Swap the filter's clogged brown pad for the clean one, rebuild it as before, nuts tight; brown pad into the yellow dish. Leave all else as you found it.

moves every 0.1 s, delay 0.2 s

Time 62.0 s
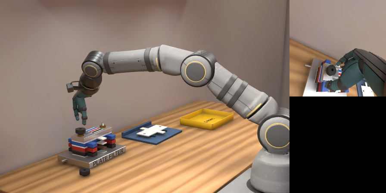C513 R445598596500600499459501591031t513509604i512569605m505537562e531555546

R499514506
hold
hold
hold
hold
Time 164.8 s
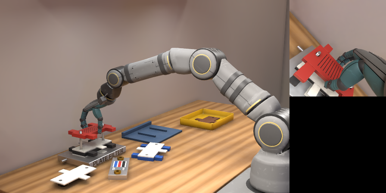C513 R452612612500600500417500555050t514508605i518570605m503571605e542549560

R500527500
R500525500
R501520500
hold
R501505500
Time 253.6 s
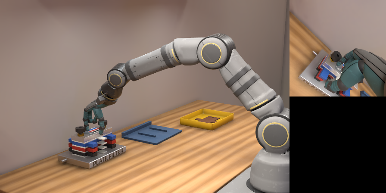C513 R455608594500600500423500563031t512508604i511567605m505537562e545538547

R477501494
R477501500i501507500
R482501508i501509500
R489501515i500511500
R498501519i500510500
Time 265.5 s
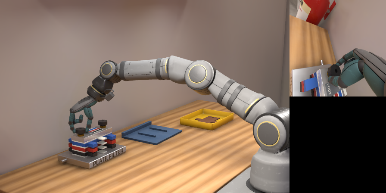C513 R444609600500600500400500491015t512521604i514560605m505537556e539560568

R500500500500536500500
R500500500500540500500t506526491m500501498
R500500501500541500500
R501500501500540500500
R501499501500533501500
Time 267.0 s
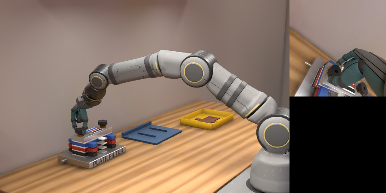C513 R444609599500600500436500577016t513520604i515559605m505538553e533551548

R502500501500515500500
R502500502500515500500
R502499501500514499500
R502500501500514499500
R502500501500514499500
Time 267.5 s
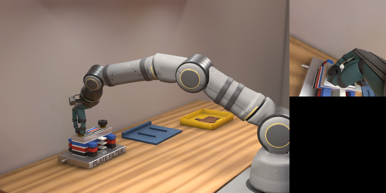C513 R444609599499600500452500588015t514521604i516559605m505538553e530554545

R502500501500514500500
R501499501500499500500
hold
Rt507525491
hold
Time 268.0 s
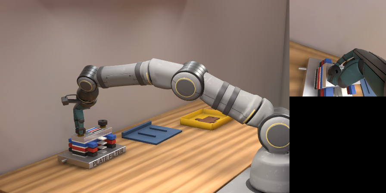C513 R444609599500600500463500593015t514521604i516559605m505538553e529557545

hold
Rt505521493i501479493
Rt502508498i500492498
Rt499500500i500501500
Rt499499500i500501500
Rt500498500i500501500
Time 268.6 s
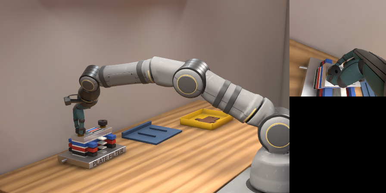C513 R444609600500600500459500591017t516520604i515560605m505538553e529556545

Rt500498500i500502500
Rt500495500i500505500m500500501
Rt499494500i499506500m500499504
Rt498496500i498504500m500498506
Ri498500500m500499506
Rt498497500i498501500m500500505
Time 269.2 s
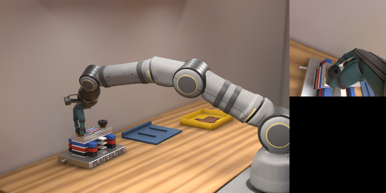C513 R444609600500600500459500591026t514513604i515567605m505537556e529556545

R501494500t499492500i499507500m500500504
R501488500t499489500i499510500
R502479499500499500500
R505473498500497500500
R513469492500493500500
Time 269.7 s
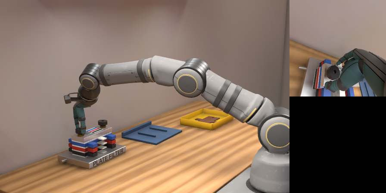C513 R444606599500600500459500591039t512504605i513575606m505536562e529556545

R522469486500488500500
R531471479499484500500
R535475476499482500500
R531482479500485500500
R523488484500489500500
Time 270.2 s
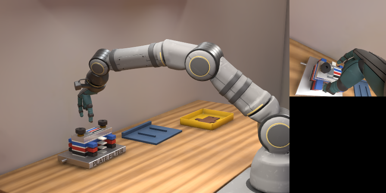C513 R452595594500600500445500584042t512502604i512576605m505536562e540540541

R513494491500493499500
hold
hold
hold
hold
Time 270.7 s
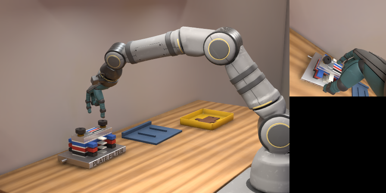C513 R458592589500600500436500577042t512502604i512576605m505536562e548534539

hold
hold
hold
hold
hold
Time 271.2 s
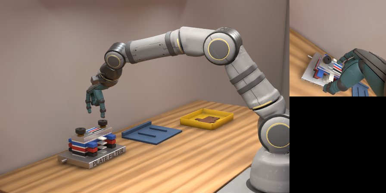C513 R458592589500600500436500577042t512502604i512576605m505536562e548534539

hold
hold
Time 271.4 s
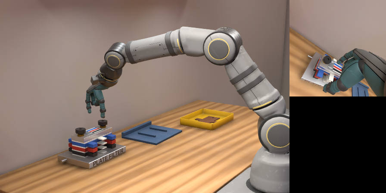C513 R458592589500600500436500577042t512502604i512576605m505536562e548534539

hold
hold
hold
hold
hold
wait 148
done
